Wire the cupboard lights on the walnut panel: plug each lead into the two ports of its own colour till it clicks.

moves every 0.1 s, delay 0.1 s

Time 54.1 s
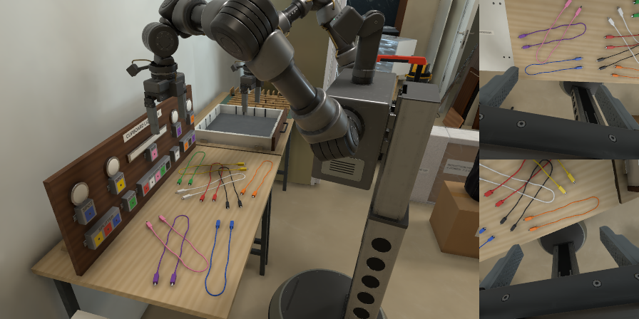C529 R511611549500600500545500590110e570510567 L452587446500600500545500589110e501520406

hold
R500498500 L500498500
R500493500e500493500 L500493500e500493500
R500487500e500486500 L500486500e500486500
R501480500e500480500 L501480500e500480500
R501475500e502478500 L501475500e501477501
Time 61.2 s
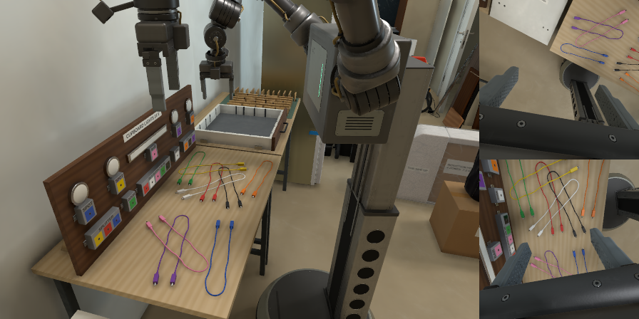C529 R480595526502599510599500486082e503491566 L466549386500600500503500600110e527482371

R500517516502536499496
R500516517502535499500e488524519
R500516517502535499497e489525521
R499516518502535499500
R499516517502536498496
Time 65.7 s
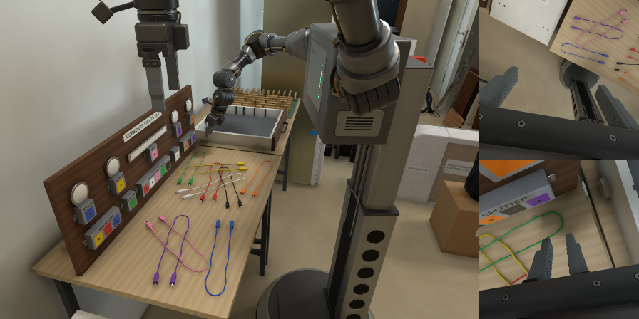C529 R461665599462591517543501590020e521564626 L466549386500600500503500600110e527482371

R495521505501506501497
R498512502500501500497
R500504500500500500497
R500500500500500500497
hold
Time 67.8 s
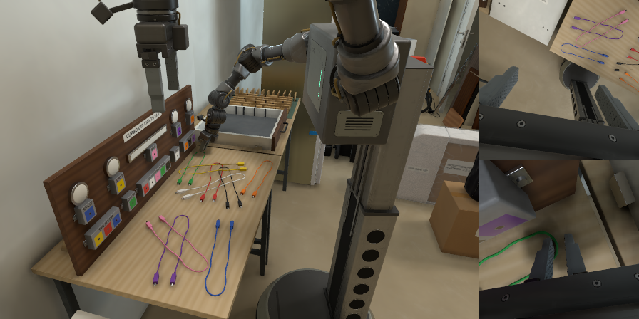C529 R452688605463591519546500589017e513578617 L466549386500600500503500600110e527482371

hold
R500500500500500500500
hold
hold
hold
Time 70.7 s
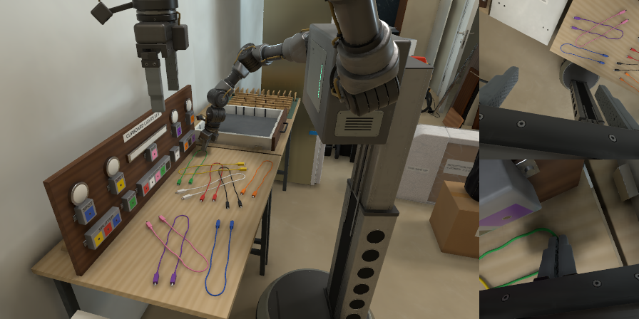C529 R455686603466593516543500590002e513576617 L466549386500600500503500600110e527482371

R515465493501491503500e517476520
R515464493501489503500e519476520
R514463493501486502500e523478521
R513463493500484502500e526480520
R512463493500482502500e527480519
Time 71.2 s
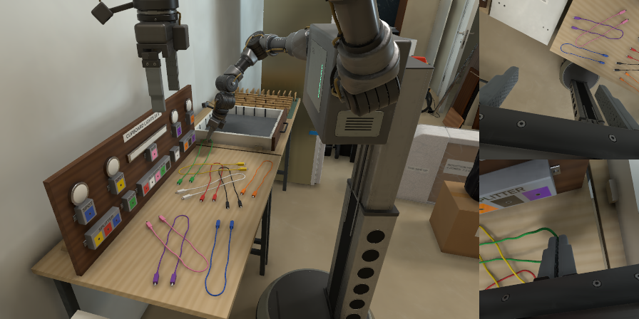C529 R462667599459591511525500597002e523565627 L466549386500600500503500600110e527482371

R511463493500480502500e527480517
R510463493500478502500
R511463492500477501500
R510463492500477501500
R509462492499477501500
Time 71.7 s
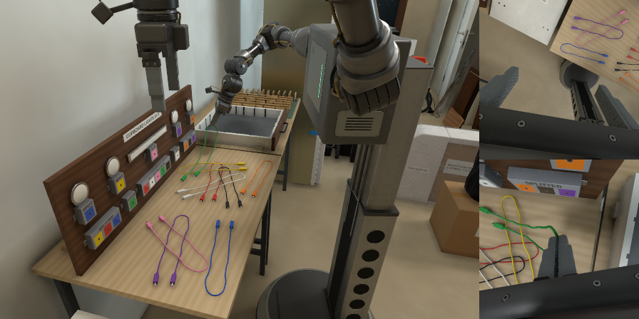C529 R468648595455589495488500599002e538556635 L466549386500600500503500600110e527482371

R508461492499478501500
R508460491499479501500
R507458490499479502500
R506457490499480502500
R505455488499482502500
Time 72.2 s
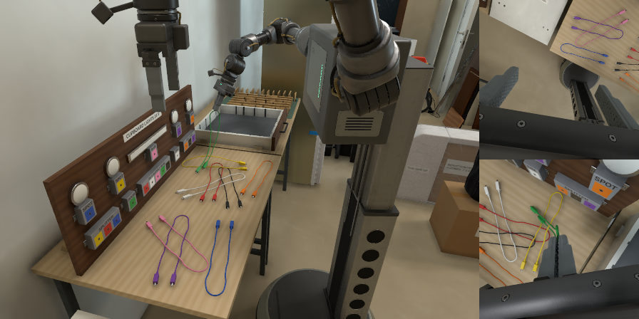C529 R472627591458588476451500587002e550551639 L466549386500600500503500600110e527482371

R504454487498483502500e506488501
R503453487498484502500e502485499
R503452487498485502500
R503454487498486501500
R502457488498486501500
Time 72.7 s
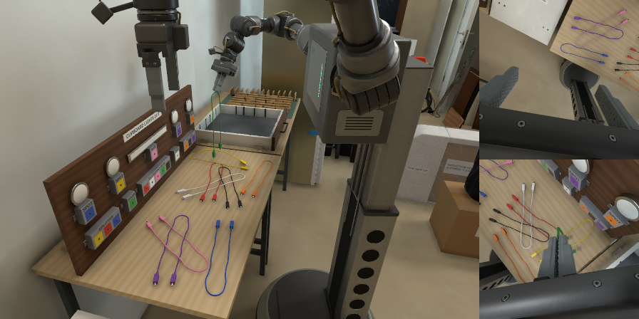C529 R474603584463585463428499569002e553545640 L466549386500600500503500600110e527482371

R501467491498489501500
R501478494498493501500
R501489497
R500496499500499500500
hold
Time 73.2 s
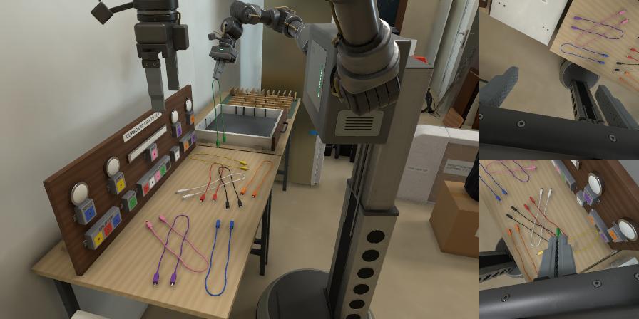C529 R474591581468584456419500559002e552541639 L466549386500600500503500600110e527482371

hold
hold
hold
hold
hold
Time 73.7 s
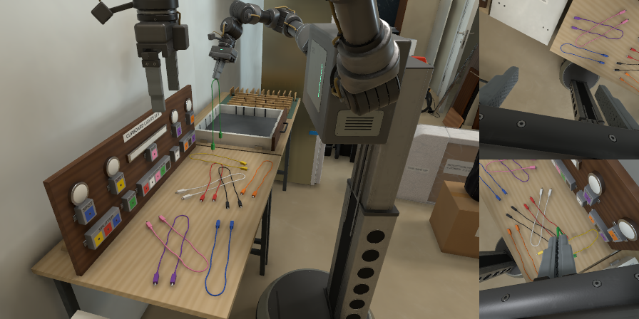C529 R474591581468584456419500559002e551540639 L466549386500600500503500600110e527482371

hold
hold
hold
hold
hold
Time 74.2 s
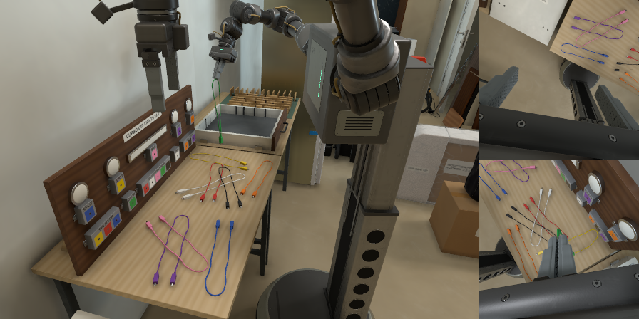C529 R474591581468584456419500559002e551540639 L466549386500600500503500600110e527482371

hold
hold
hold
hold
hold
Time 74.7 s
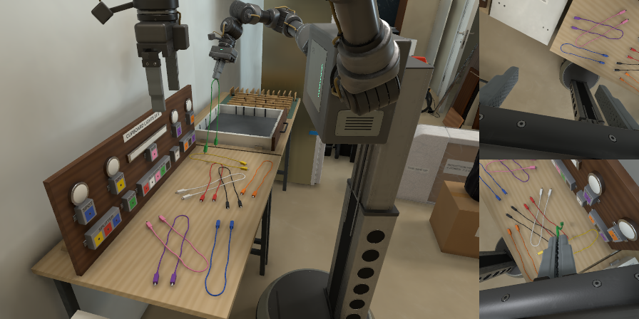C529 R474591581468584456419500559002e551540639 L466549386500600500503500600110e527482371

hold
hold
hold
hold
hold
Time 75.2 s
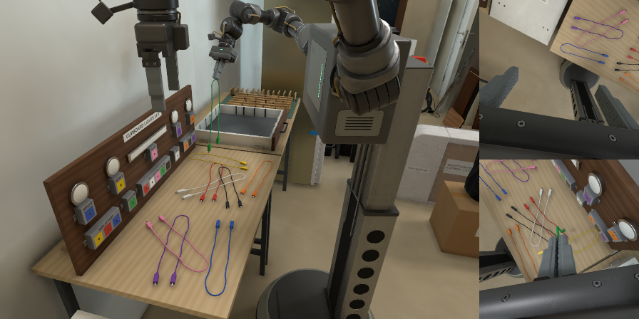C529 R474591581468584456419500559002e551540639 L466549386500600500503500600110e527482371

hold
hold
hold
hold
hold
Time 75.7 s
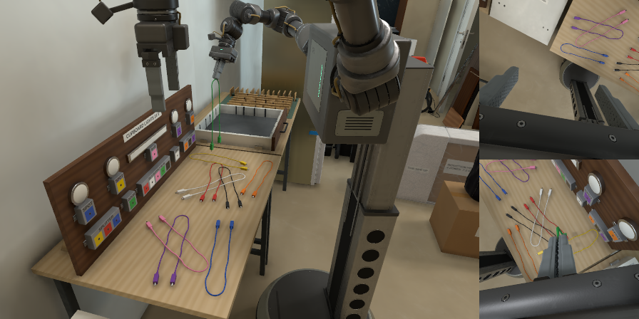C529 R474591581468584456419500559002e551540639 L466549386500600500503500600110e527482371

hold
hold
hold
hold
hold
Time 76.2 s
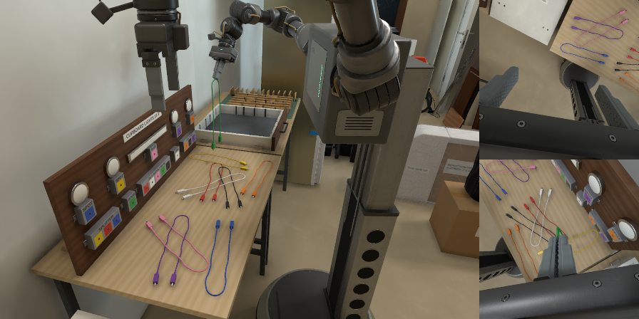C529 R474591581468584456419500559002e551540639 L466549386500600500503500600110e527482371

hold
hold
hold
hold
hold
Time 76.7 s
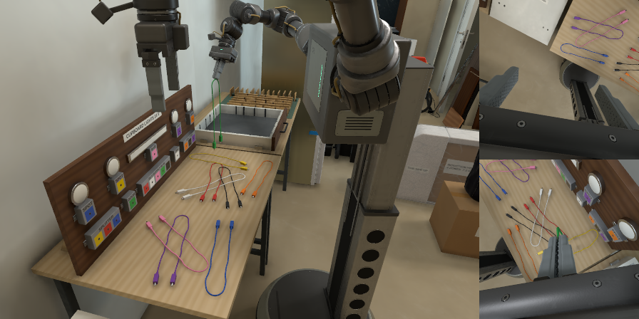C529 R474591581468584456419500559002e551540639 L466549386500600500503500600110e527482371

hold
hold
hold
hold
hold
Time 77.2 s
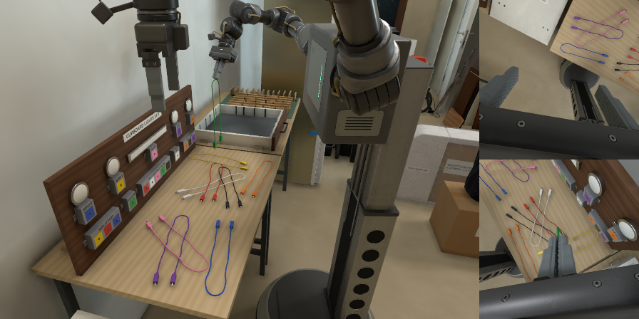C529 R474591581468584456419500559002e551540639 L466549386500600500503500600110e527482371

hold
hold
hold
hold
hold
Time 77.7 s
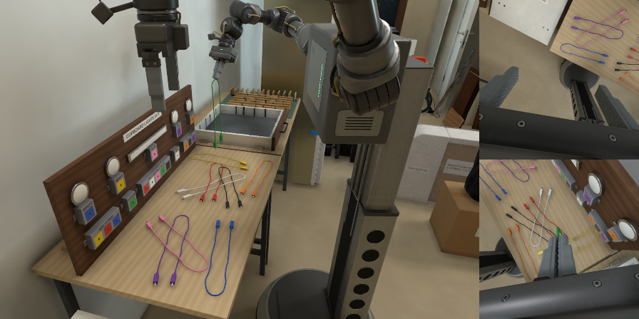C529 R474591581468584456419500559002e551540639 L466549386500600500503500600110e527482371

hold
hold
hold
R498500493500499500500
R495500485500498500500
R490500474500496500500
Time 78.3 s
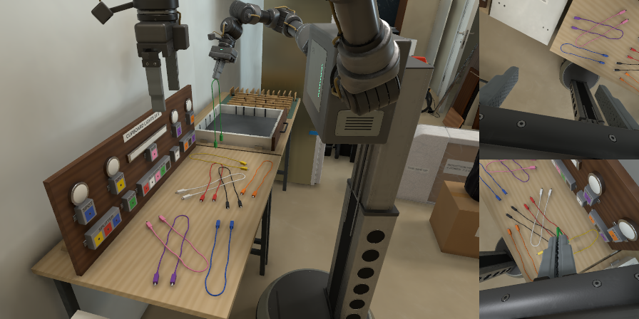C529 R474591580468584456419500558002e550540639 L466549386500600500503500600110e527482371

R486501465501495500500
R482501454501494500500e461482481
R480501447501494500500
R479501444500493500500
R479501443500493500500
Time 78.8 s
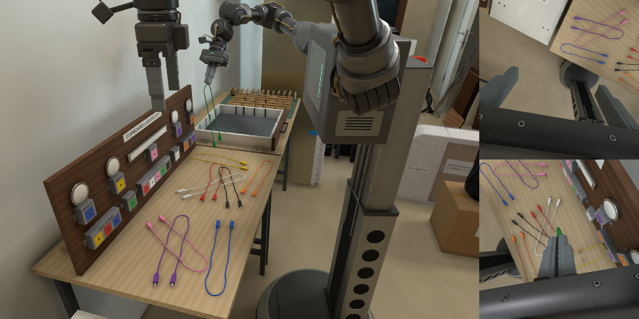C529 R466591561473585454414500551002e534533632 L466549386500600500503500600110e527482371

R479500444500493500500
R479501444501493500500e454488459
R479501443501492500500e457488456
R479501443501492500500e460491454
R479501444500493500500e463496452
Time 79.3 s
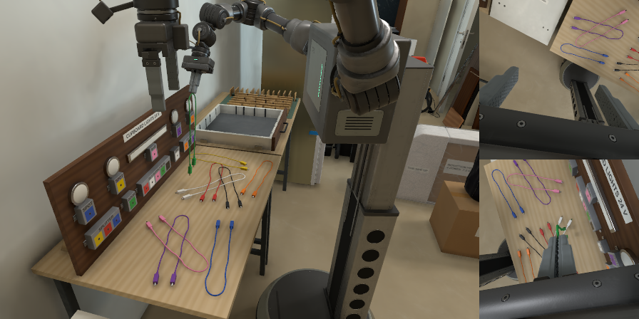C529 R454592532480585452408500539002e509527613 L466549386500600500503500600110e527482371

R479501444500493500500e466497450
R479501444500493500500e469497446
R479501445501493500500
R479502445501493500500
R480506448502494500500
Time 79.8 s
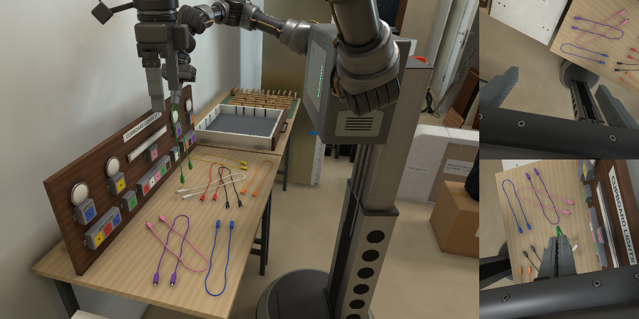C529 R443593503487586451404501526002e491525586 L466549386500600500503500600110e527482371

R483517461503495500500
R487529476505497500500
R493536491505499500500
R500537498505499500500e494514483
R510538501505499500500
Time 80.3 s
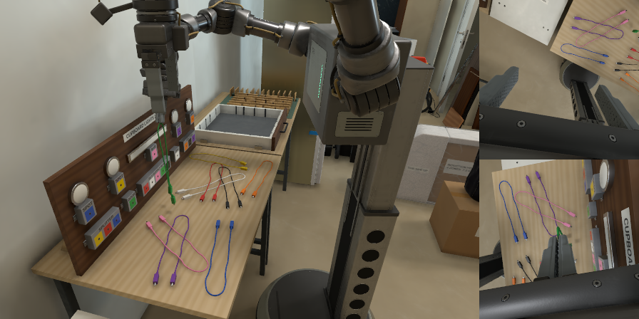C529 R434603486492589456402500519002e482530563 L466549385500600500503500600110e527482371

R518537500505498500500
R526535497503498499500
R531534496503497499500
R533534496502497500500
R533534497502497500500e498516500
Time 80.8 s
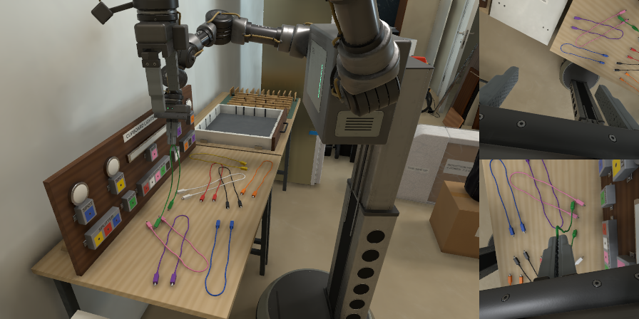C529 R444622484494592462401500515002e480539561 L466549386500600500503500600110e527482371

R533533497502498499500
R533533497503498499500
R533533496503497500500
R533533496503497500500
R533533496503498500500
